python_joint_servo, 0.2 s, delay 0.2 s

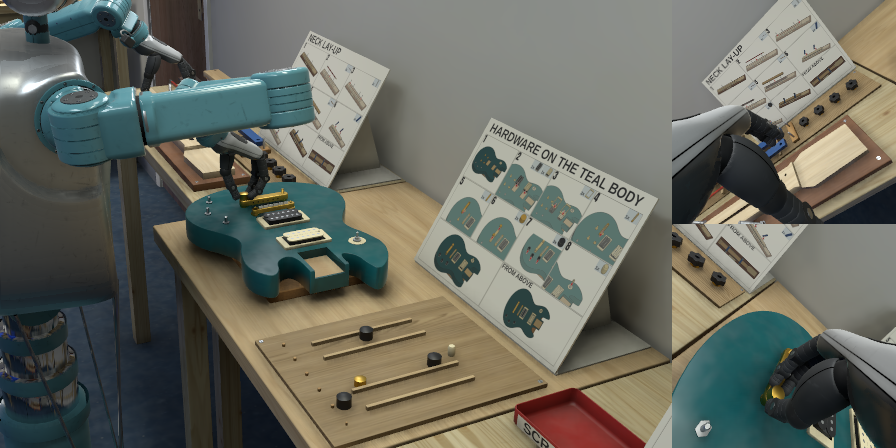R joints 104 19 -106 127 54 -93 119, 419 -49 944, 0 0 -100, 99 -16 0, 12, tips 14 33 124, 24 60 125, 6 60 125. L joints 51 77 -25 137 68 -87 51, 420 319 1048, 0 0 -100, -100 0 0, 96, tips 15 12 123, 21 -106 124, 4 -106 125. Torso joints 288. Base. Camera -293 -1509 1612, 49 77 -41, 85 -53 1
right.servo_j([1.823, 0.340, -1.846, 2.208, 0.936, -1.619, 2.081])
right.gripper.move(0.012)
right.move_thumb(0.014, 0.033, 0.124)
right.move_index(0.024, 0.060, 0.125)
right.move_middle(0.006, 0.060, 0.125)
left.servo_j([0.891, 1.350, -0.435, 2.388, 1.179, -1.510, 0.888])
left.gripper.move(0.096)
left.move_thumb(0.015, 0.012, 0.123)
left.move_index(0.021, -0.106, 0.124)
left.move_middle(0.004, -0.106, 0.125)
torso.move(0.288)
base.move(0.000, 0.000, 0.000)

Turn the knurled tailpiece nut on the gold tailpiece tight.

right.servo_j([1.912, 0.607, -1.952, 2.248, 0.898, -0.965, 1.255])
right.gripper.move(0.019)
right.move_thumb(0.014, 0.030, 0.124)
right.move_index(0.024, 0.064, 0.125)
right.move_middle(0.006, 0.064, 0.125)
left.servo_j([0.895, 1.349, -0.433, 2.388, 1.183, -1.514, 0.887])
torso.move(0.286)
